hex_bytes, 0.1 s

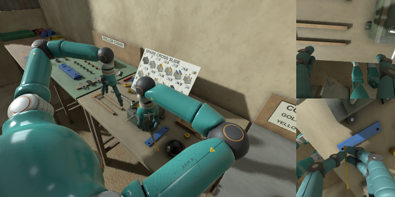R 13 521 459, 7 100 5, 94 -9 32, 0, tips 0 -8 145, 12 8 146, -12 8 146. L -184 490 648, 0 100 0, 73 0 -69, 126, tips 0 75 145, 12 -73 147, -12 -74 147. Base. Camera 1453, 1 61 79, 100 -2 0

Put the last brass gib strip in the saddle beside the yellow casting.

9098807497BE8269CEFF7800800800800800800800800800800800800800800800000800800800800800800800800800800800800
